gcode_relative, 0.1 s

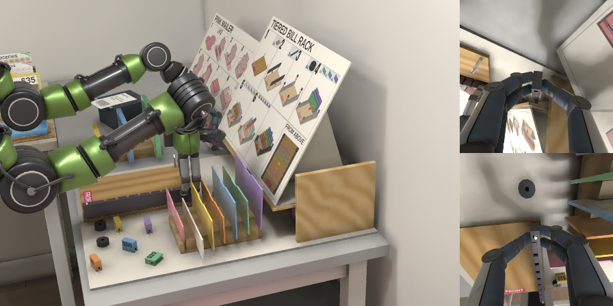R 605 -74 45, -5 -3 -100, -3 -100 3, 7, tips 0 -14 145, 12 11 145, -12 11 145. L 719 165 62, 15 -59 -80, 92 38 -10, 7, tips 0 13 144, 12 -11 146, -12 -11 146. Base. Camera 352 -1324 691, 25 88 -41, 95 -29 -5

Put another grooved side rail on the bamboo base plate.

T1 G91 G1 X0.0 Y0.0 Z0.0 A0.0 B0.0 C0.0 S5.5
T1 M100 (thumb) 0.0 -3.1 1.0
T1 M100 (index) 0.0 3.2 1.1
T1 M100 (middle) 0.0 3.1 1.1
T2 G91 G1 X0.0 Y0.0 Z0.0 A0.0 B0.0 C0.0 S0.0
